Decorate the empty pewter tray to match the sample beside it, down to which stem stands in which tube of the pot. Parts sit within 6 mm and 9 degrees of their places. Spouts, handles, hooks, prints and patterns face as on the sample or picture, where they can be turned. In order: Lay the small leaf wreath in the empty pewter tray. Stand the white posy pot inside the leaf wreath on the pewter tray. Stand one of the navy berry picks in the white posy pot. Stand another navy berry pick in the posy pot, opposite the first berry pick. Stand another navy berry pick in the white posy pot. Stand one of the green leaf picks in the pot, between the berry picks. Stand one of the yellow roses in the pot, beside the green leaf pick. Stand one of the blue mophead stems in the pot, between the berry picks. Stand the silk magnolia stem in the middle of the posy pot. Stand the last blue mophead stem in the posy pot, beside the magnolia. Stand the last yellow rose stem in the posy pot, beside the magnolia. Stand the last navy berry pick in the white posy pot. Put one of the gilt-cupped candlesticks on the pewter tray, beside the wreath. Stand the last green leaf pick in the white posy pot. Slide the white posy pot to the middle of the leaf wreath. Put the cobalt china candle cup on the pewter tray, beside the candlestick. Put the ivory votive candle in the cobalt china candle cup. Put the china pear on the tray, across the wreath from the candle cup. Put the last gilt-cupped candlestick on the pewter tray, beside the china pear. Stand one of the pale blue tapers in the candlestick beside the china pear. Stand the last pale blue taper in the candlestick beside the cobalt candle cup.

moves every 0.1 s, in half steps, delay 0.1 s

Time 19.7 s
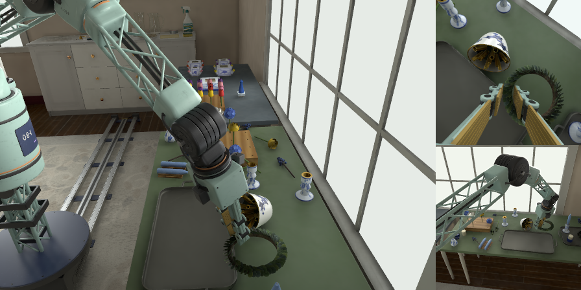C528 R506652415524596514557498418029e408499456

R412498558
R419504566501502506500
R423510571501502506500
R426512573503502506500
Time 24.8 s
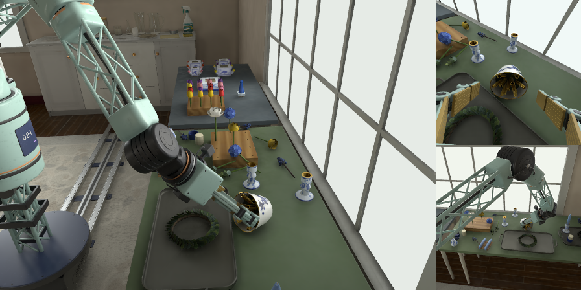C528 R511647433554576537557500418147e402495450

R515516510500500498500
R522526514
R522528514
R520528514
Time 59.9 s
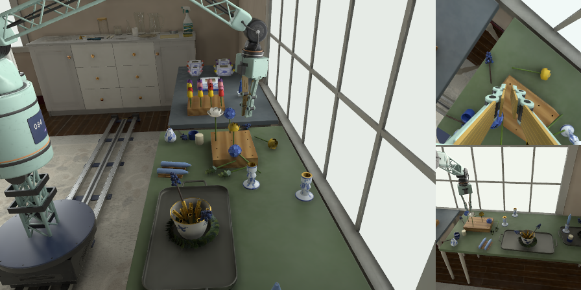C528 R529641586493600496559501419014e431500580

R479556583500480496500
R482556570502488498500
R488550550502494500500
R492538533
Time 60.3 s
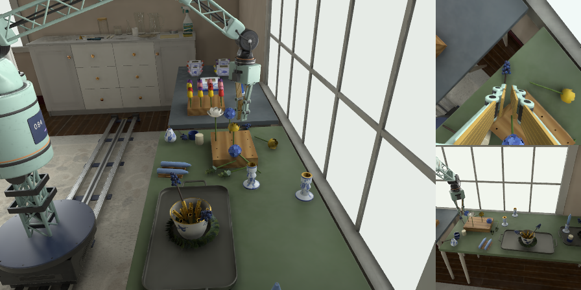C528 R525652601495600495568500426014e431504590

R498526514
R498514502
hold
R500500500
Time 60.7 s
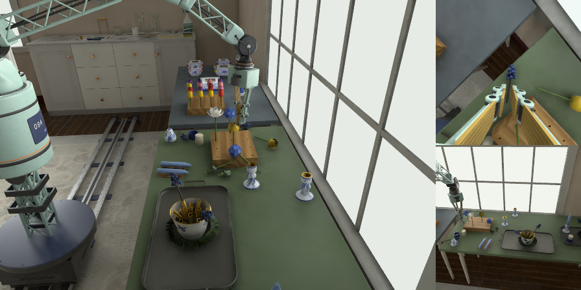C528 R524656603495600495568500426014e432506591

hold
hold
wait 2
R500500498
hold
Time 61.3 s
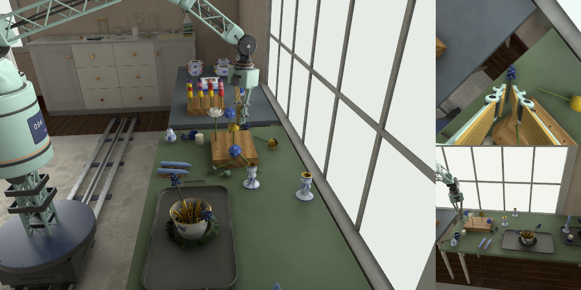C528 R524656603495600495568500426014e432506591

hold
hold
R502512498500500498500
R504524498
R504532498
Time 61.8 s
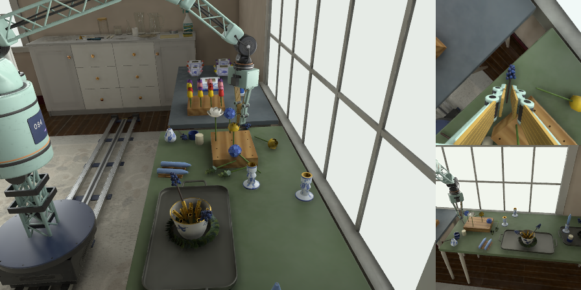C528 R524657603495600495568500426014e432507591

R502532500
R500530500
R500526500
R500518500
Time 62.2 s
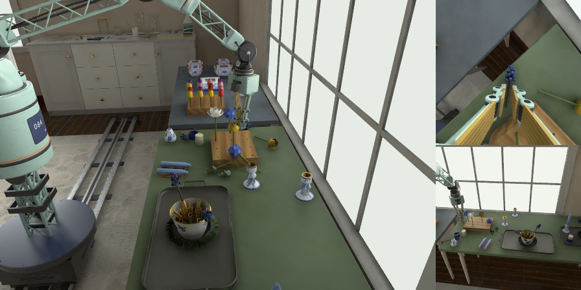C528 R525664603495600495568500426014e434512591

R500510500
hold
hold
R500500500500500500486
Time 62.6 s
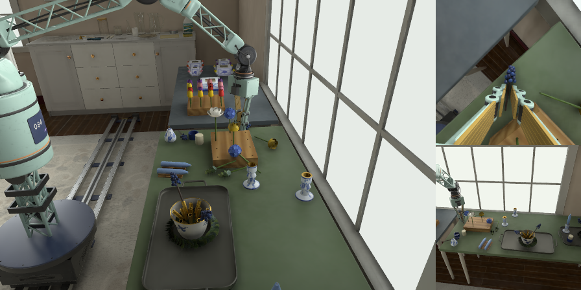C528 R525666603496600495568500426014e434512591

R500500500
hold
hold
hold
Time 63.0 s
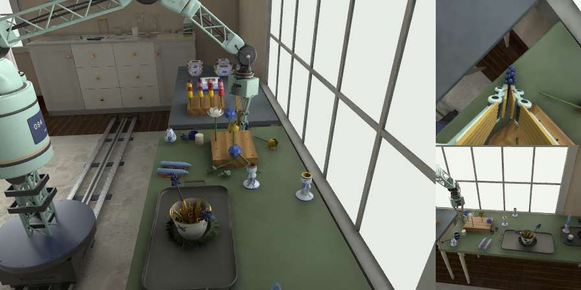C528 R525666603495600495568500426004e434513591

hold
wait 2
R500488498
R500472498
R504450496502500500500
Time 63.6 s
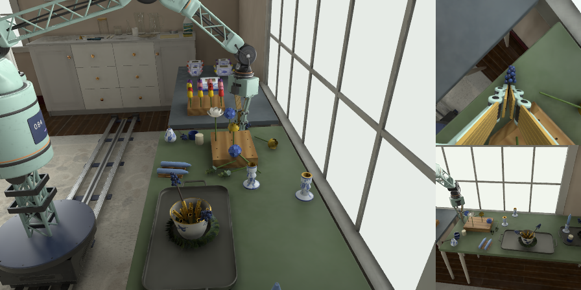C528 R525663602496600495568499426004e433510591

R507436493504498500500
R513418488510496497500
R518402484517494492500
R520392480523492489500
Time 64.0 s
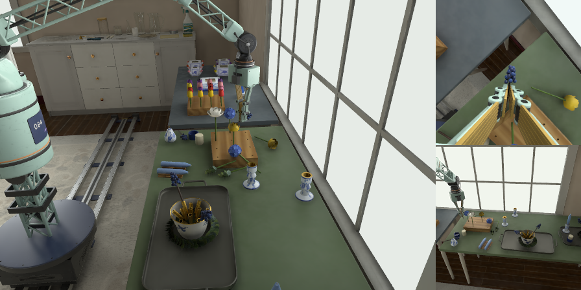C528 R527647600500600501570501428004e430498586

R520394478525490489500
R517400470525490489500
R513408458525490489500
R503422441525490487500
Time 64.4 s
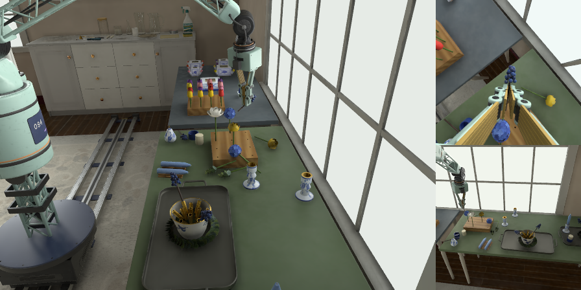C528 R531626594508598517575506434004e424481574

R494434426523490487500
R484452411522490485500
R479464400522490485500
R472478394522490485500
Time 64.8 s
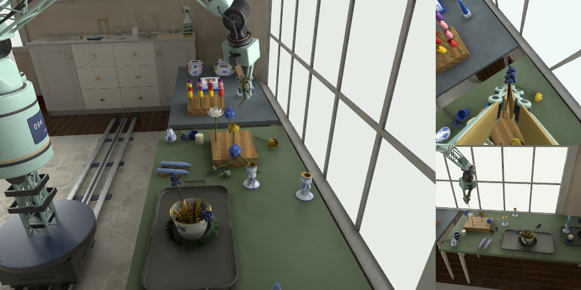C528 R528615577516593533580507441004e417470556

R468488393521490486500
R466496393519490486500
R466502393519490486500
R464506395519490486500
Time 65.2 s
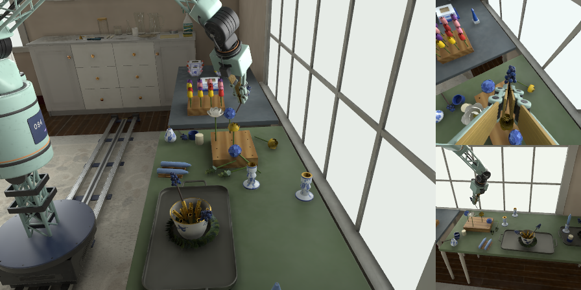C528 R521613554524585547585505447004e412466535

R464510395516492484500
R462510396514492484500
R462510396513492487500
R462512396509494491500
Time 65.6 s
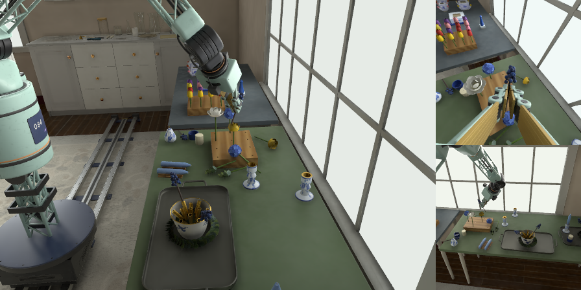C528 R513615532530576557588500452004e408469516

R464514397506498495500
R464512397
R464514395
R466514395
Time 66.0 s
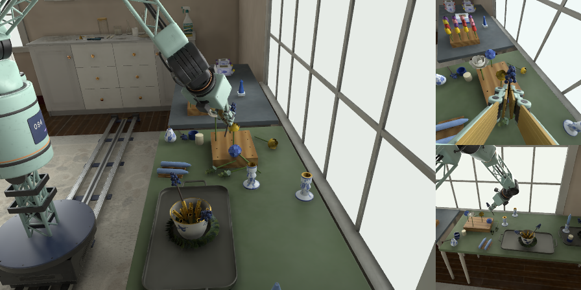C528 R506618511532574559588500453004e404473500

R468514395
R468514395
R468514395
R470516395500500500500
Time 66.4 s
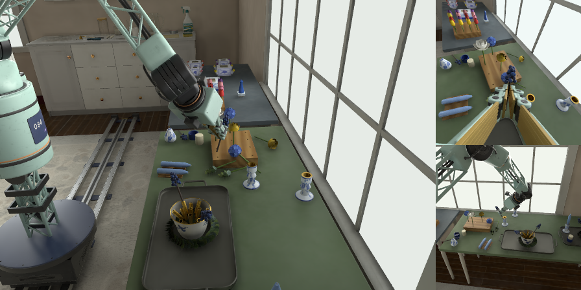C528 R499621488531574559588500453004e399479487

R472518394
R470524397
R471532401
R472538411
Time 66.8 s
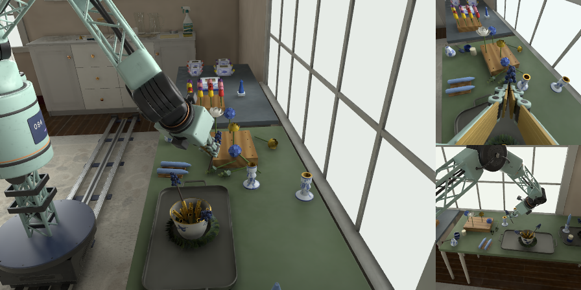C528 R493625467531574560589500454004e395488473

R475542424
R480540446
R486534465
R492522483
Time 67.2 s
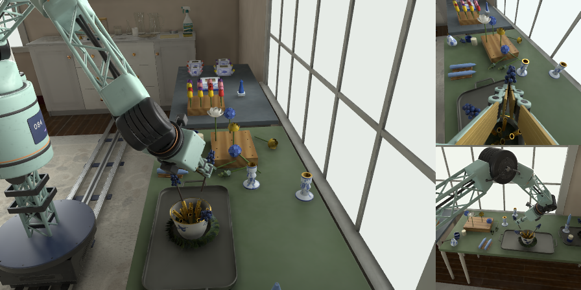C528 R488633454531573560589500454004e393497465

R497510492
R498502498
R500502500
hold
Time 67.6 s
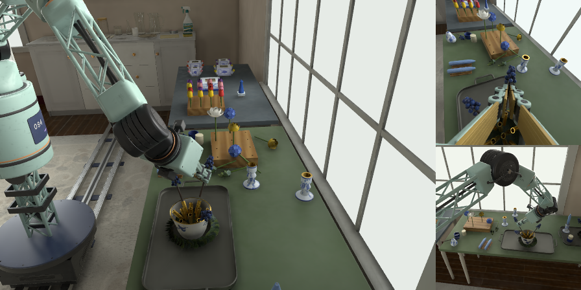C528 R488635453532574559588500453004e393498464

hold
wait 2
R502502498
R502502496
R501506494500498500500
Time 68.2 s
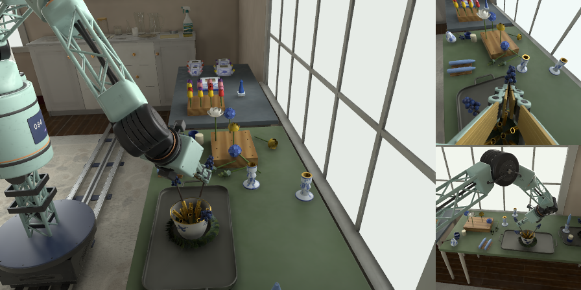C528 R488635453531574559588500453004e393498464

R498508496
R498508496
R498506496
R497506494
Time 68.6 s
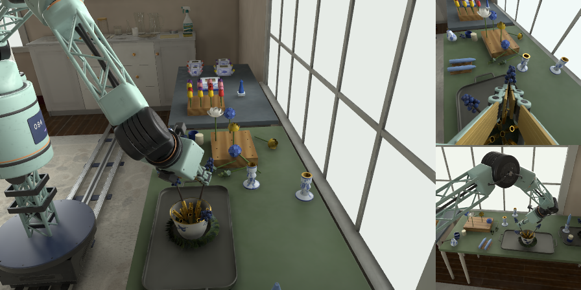C528 R488636452531574560589500454004e393500463

R497508494
R497508494
R497508494
R497510494
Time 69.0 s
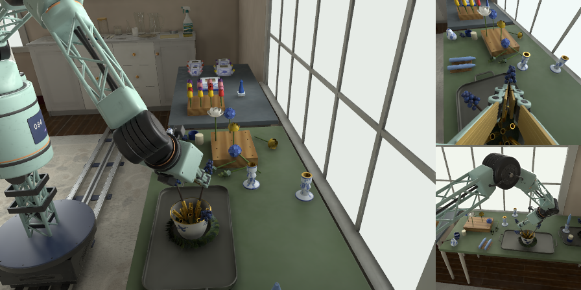C528 R487638451531574560589500454004e393502462

R497508492
R495508493
R495508493
R495510493
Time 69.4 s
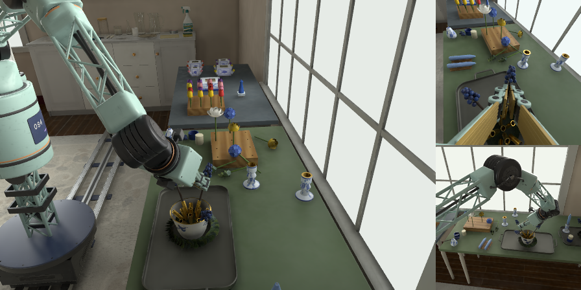C528 R486640449531574560589500454004e393503461

R497510492
R497510494
R495510494
R495510494
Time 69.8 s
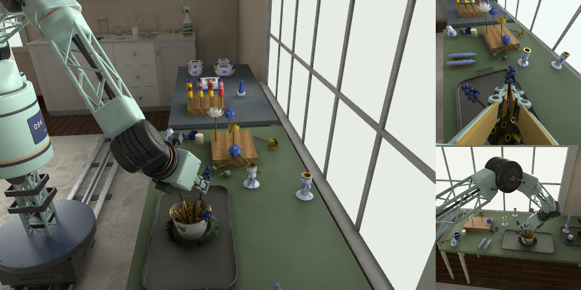C528 R486642448531574560589500454004e393505460

R495510493498502500511
R497508494
R498502498500500500500
R500500500
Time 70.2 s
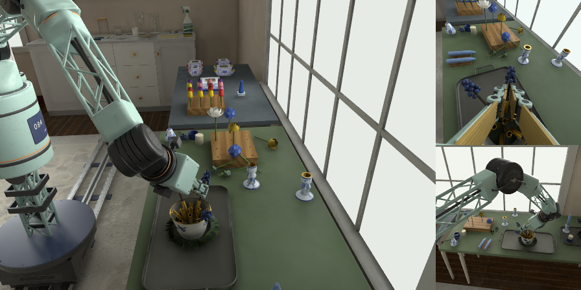C528 R485643447531574559589500454017e392505459

hold
hold
hold
R497492494
R492482485
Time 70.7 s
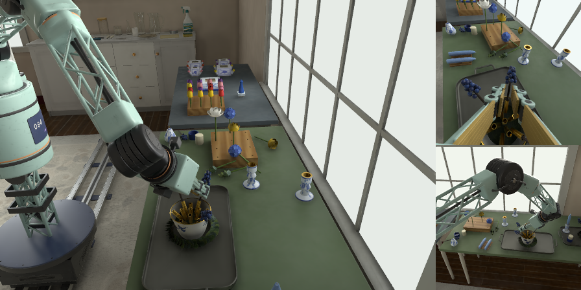C528 R485643447531574559589500454017e392505459

R487470475
R485464472
R486462479
R489460491500502500500
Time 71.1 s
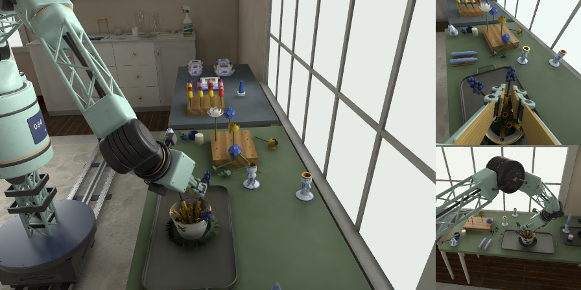C528 R482637442531574559589499454017e389502458

R494456515502506498500
R496452537504512498500
R501450558508524499500
R504450574510532499500
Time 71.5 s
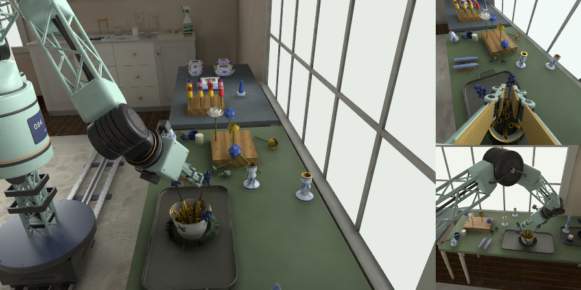C528 R481628446537573558585499447017e385488462

R509464583512534499500
R516482587512536499497
R522508590514536498497
R526524588514534498500
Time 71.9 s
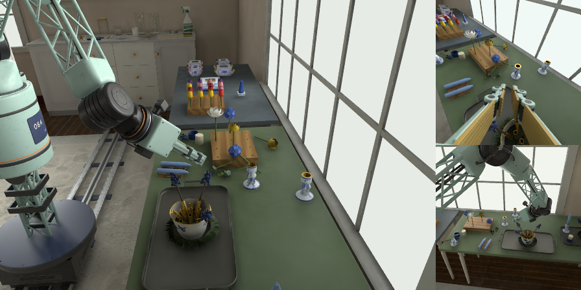C528 R484622464553568552568503427017e384473472

R532538583516534498500
R535546581516536500500
R539552576516536500500
R545556573514536500500
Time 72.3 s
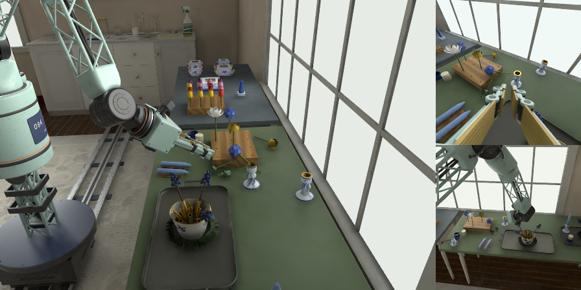C528 R490630481565562543547511412014e392474480

R548558567514536500500
R550558565514536498500
R549560559512532499500
R546558553508526499500
